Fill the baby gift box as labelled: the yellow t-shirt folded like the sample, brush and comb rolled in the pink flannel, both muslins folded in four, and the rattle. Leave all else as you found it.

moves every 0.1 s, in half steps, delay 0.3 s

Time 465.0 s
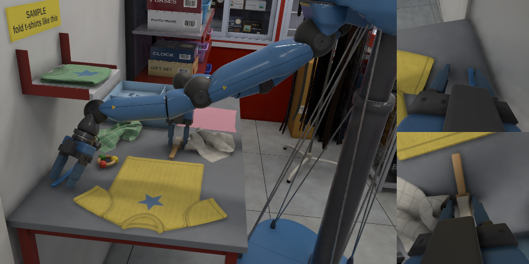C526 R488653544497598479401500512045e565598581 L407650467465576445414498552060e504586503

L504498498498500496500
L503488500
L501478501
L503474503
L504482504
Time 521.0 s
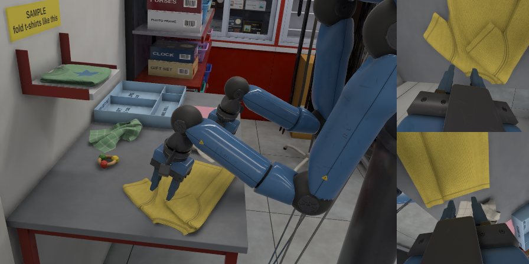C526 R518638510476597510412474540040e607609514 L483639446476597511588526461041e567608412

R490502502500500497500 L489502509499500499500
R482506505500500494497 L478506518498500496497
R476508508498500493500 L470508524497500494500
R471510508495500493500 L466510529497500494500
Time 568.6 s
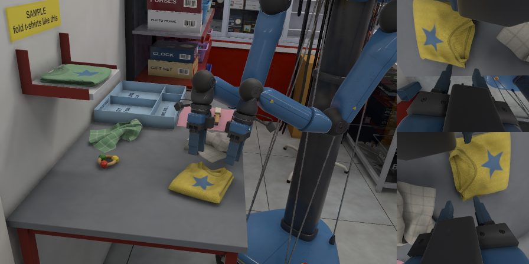C526 R505641507497597475461476411050e554612579 L534641495484597480539525589050e618610520

R498516493 L498516496503500500500
R498514496 L501516499
R500514500500500500497 L500514500
R501514501 L500514500
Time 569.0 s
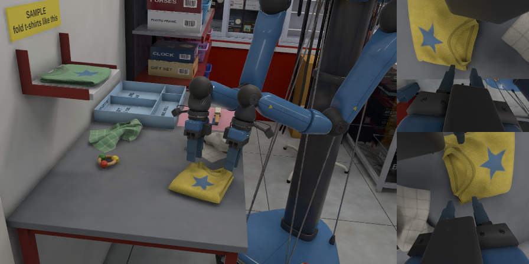C526 R504646504498598478460479411044e552611576 L533645493485597482540523589038e618610519

R500514500 L500514500
R500514500 L501514501
R500514500 L501514501
R500512500 L500512500
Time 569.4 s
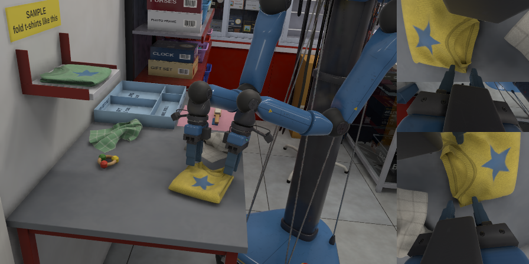C526 R504649503498598478461479410041e553612577 L533649493485597483540522589038e618610519

R500510500 L500510500
R501508501 L500508500
R501506501 L500506500
hold
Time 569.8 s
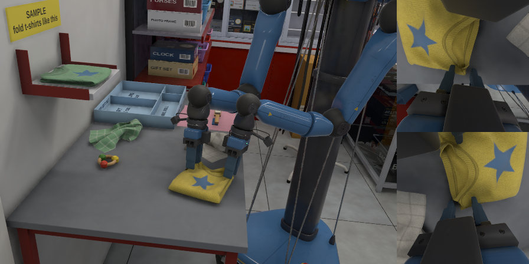C526 R504652503498598478461479410041e553612577 L533652493485597483540522589038e619610519

hold
hold
hold
hold
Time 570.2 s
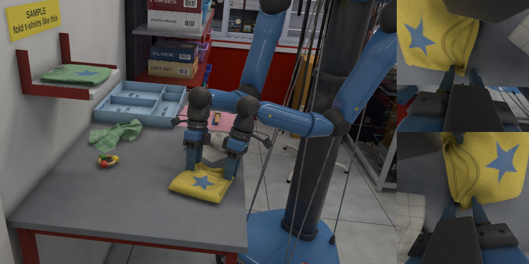C526 R504653503498598478461479411041e553612578 L533653493485597482540522589038e619610519

R499502499500500500497 L500500500497500500497
R497502497497500500493 L500500497
R498502496 L498502496499500501494
R497502494496500502489 L497502494499500501490
R497500494496500502500 L497500494496500502500
R498500496496500502496 L498498496496500502497
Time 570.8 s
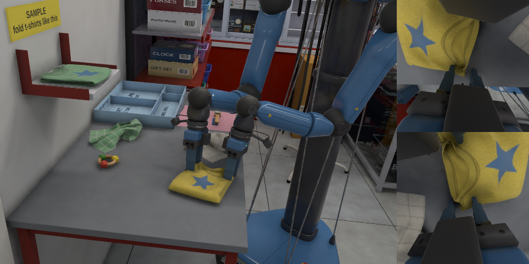C526 R504653503498597477460478411034e553612578 L533653492484597481540524589038e619610520

R498500496494500503500 L498500496496500502500
R498500496494500503496 L498500496496500502496
R498500496494500503500 L499500499494500503500
R497500494494500503496 L499500499494500503497
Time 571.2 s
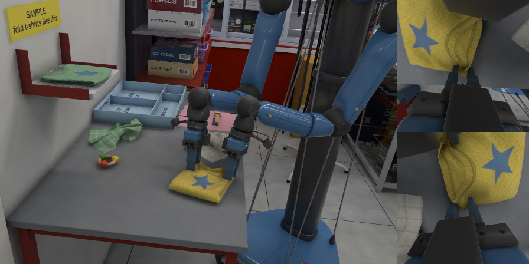C526 R503653502497597474461475411027e554612579 L533653491483596479539526588025e620611520

R497500494493500502500 L498500496494500503500
R498500496493500502495 L498500496494500503496
R498500496493500505500 L498500496493500502500
R500500497493500505493 L498498496493500502492
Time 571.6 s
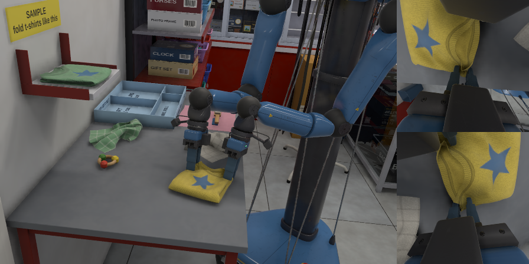C526 R503653501494595470461470413019e555613580 L532653491481595475539531587019e621611520

R498500496493500502493 L500498497494500503493
R498500496493500502500 L500500497496500502500
L499502499497500500500
L499502499
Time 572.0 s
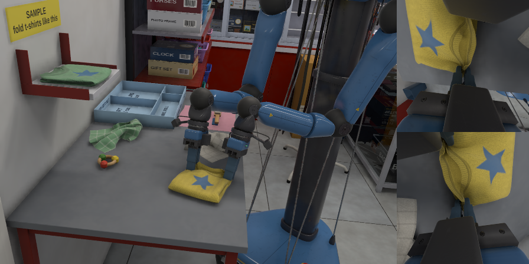C526 R502653500492594466462465414009e556613582 L532652490480593471538535586007e621611521

hold
hold
hold
hold
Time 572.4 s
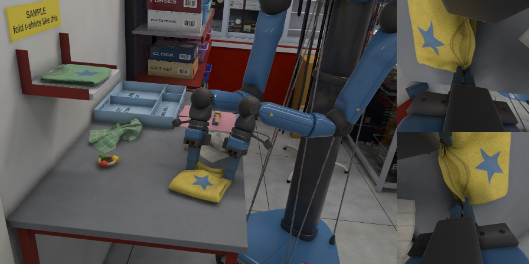C526 R502652500491592463462462415009e557613583 L532652490479593469538537585008e622611521

hold
R499496499 L499494499499500501500
R497488497499500501500 L498488496
R498482496496500502500 L498482496496500502500
R498480496496500502500 L498478496
R497476494496500502500 L498476496496500502500
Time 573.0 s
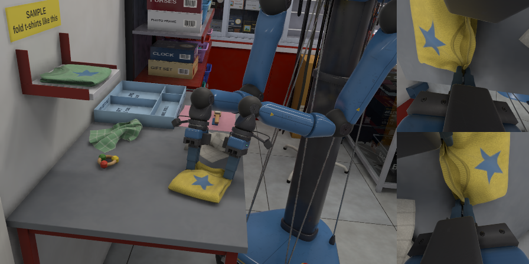C526 R502652500491592462462462415008e557613583 L532652489478592468537538585008e622611521

R497472494494500503500 L497474494493500502500
R498472493494500503500 L497472494493500502500
R498472493496500502500 L497472494494500503500
R498472493494500503500 L498472493496500502500
